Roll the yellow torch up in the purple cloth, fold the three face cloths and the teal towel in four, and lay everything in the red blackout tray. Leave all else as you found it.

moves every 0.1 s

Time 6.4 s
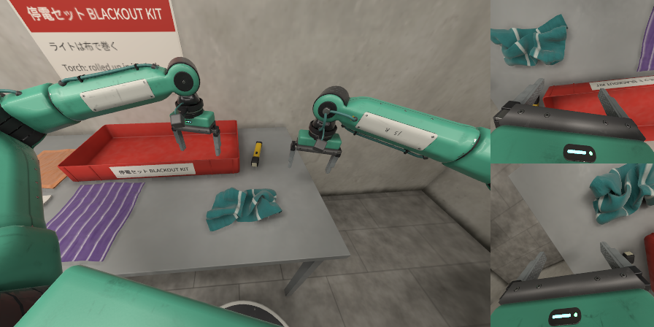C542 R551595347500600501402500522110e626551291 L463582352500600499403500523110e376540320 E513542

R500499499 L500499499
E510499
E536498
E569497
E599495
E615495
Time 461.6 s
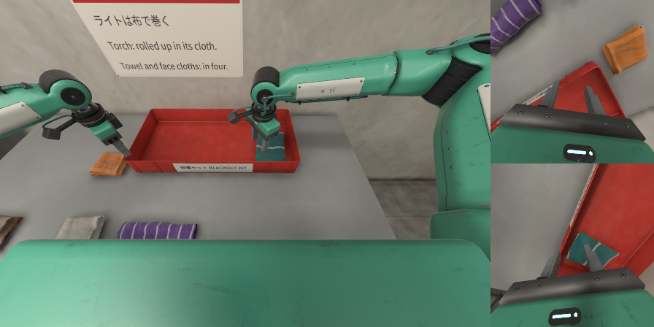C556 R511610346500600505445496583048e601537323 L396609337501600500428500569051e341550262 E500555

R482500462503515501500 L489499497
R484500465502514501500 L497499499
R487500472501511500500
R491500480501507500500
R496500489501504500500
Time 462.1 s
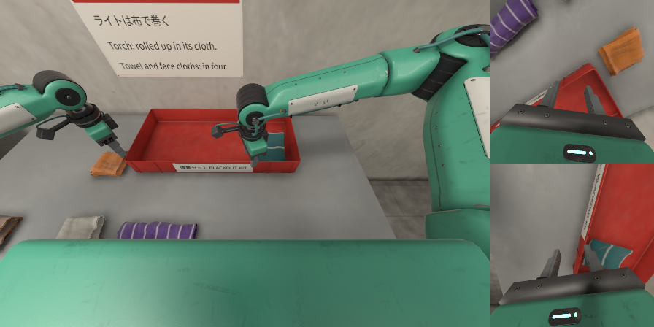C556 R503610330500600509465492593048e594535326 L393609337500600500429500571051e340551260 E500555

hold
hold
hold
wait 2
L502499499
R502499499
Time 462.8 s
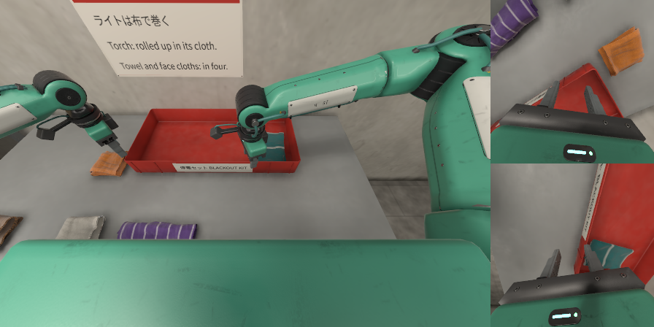C556 R503610329501600509466492594048e594535326 L393609337500600500429500571051e340551260 E500555

hold
hold
hold
B500501500
B500508500
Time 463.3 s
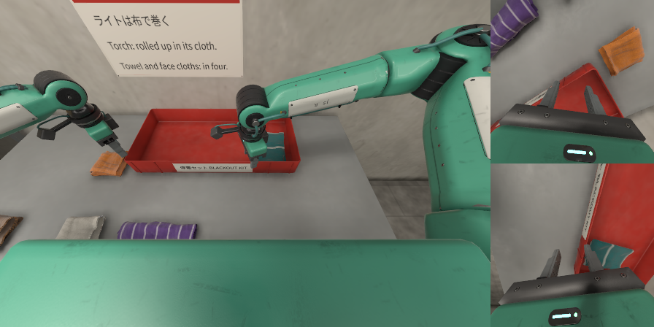C556 R503610329500600509466492594048e594535326 L393609337500600500429500571051e340551260 E500555

B500521500
B500536500
R496500499500500500500 B499548500
B499556500
R498499499 B499560500
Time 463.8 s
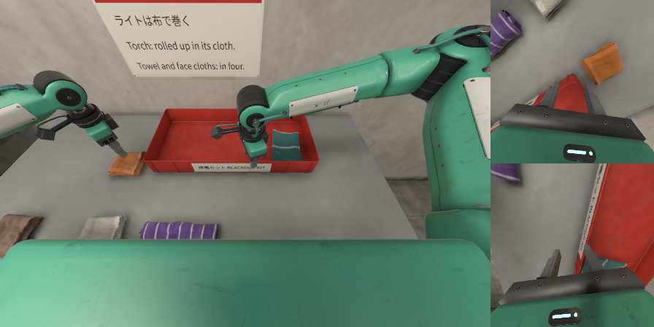C556 R503610329500600509466492594048e594536326 L393609337500600500429500570051e339551260 E500555

B499558500
L503498499 B499552500
B499541501
B500527501
B500513500
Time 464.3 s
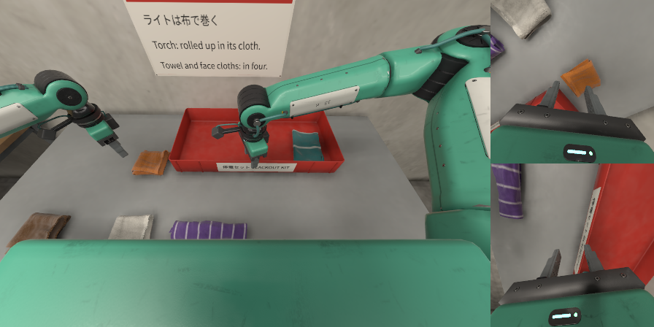C556 R504610329500600509466492594048e597535326 L394609337500600500429500571051e342551260 E500555

hold
hold
hold
hold
hold
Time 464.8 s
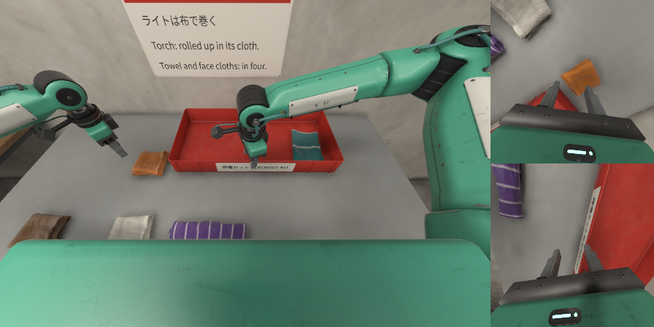C556 R503610329500600509466492594048e594535326 L393609337500600500429500571051e340551260 E500555

hold
hold
hold
hold
hold
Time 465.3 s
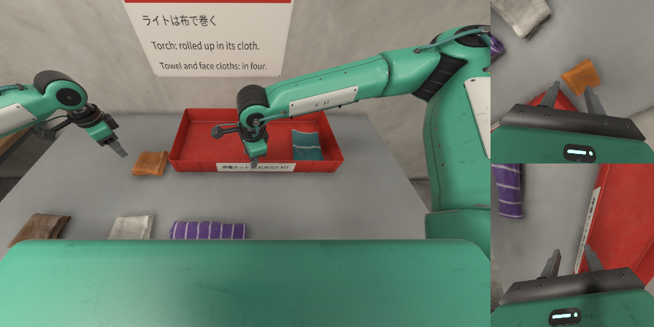C556 R503610329500600509466492594048e594535326 L393609337500600500429500571051e340551260 E500555

R494502491500502500500
R487505482501504500500
R479508473501506501500
R475509467501508501500
R472510464502508501500
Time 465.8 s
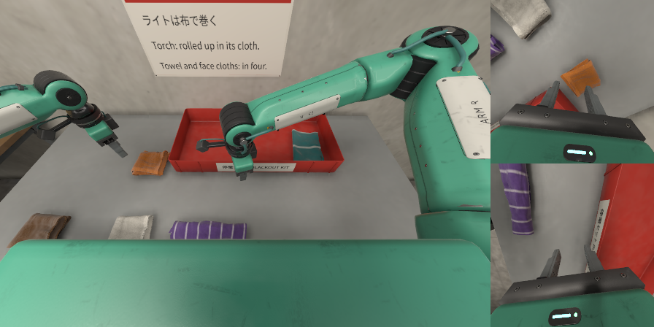C556 R493614318500599510475490596048e584537329 L393609337500600500429500571051e340551260 E500555

R472511464502508501500
R472511463501508501500
R473511464501509501500
R473511464501508501500e453506502
R473512464501508502500
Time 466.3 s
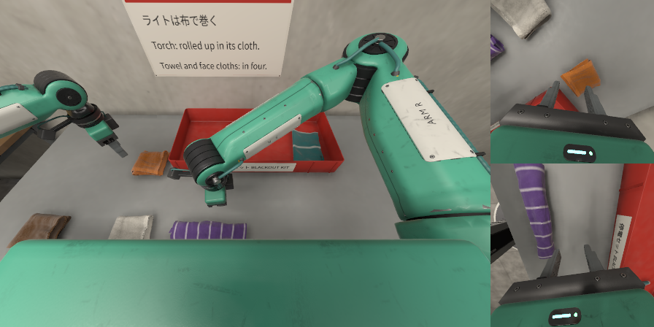C556 R478620299501599513490487599048e560540332 L393609337500600500429500571051e340551260 E500555

R474516465501507502500
R476521466501506501500
R480524471501504501500
R484524476500503501500
R489520481500502501500
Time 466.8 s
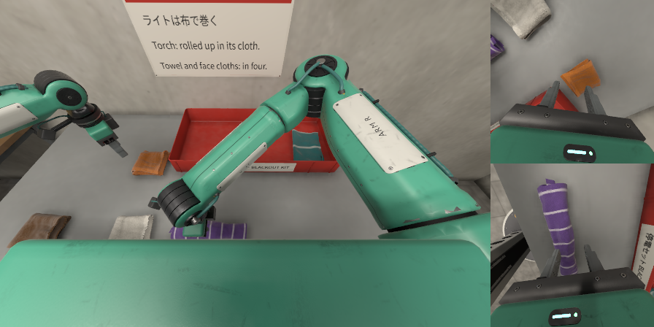C556 R467632285500599514499486599048e539548330 L393609337500600500429500571051e340551260 E500555

R493515487
R497507492500501500500
R500502497
hold
hold
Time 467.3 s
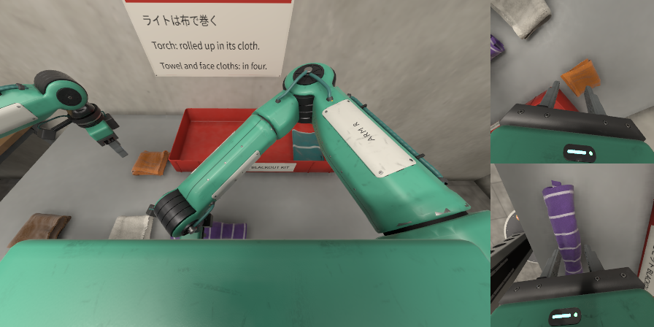C556 R465635282500599514500486599048e534552329 L393609337500600500429500571051e340551260 E500555

R503508499500500500506
R505516498499500500500
R505520499
R504521500
R502521501
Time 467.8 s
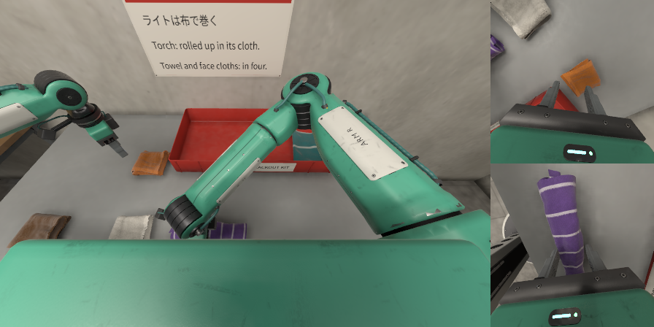C556 R467644282500599513500487599054e535556330 L393609337500600500429500571051e340551260 E500555

R501520501
R501514501
R501508500
R501505499
R501504499
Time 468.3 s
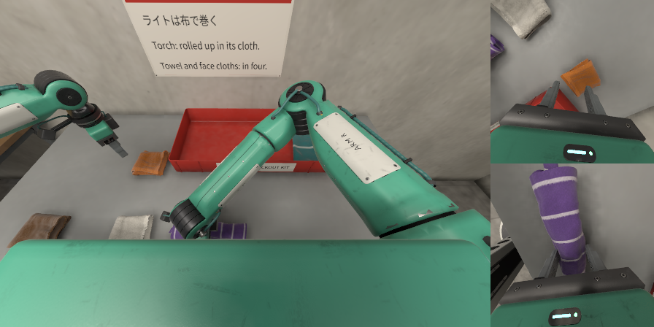C556 R467651283500599513500487599054e534561329 L393609337500600500429500571051e340551260 E500555

R501504500
R501504500
R501503500499500500500
hold
hold
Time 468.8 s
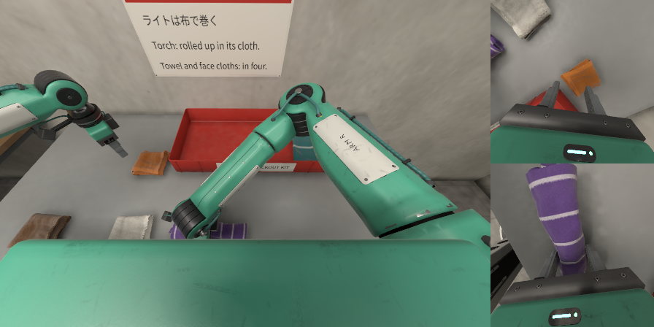C556 R467652283501599512500488599054e535562329 L393609337500600500429500571051e340551260 E500555

hold
R501499499500500501495
hold
hold
hold
R500499498501500500495
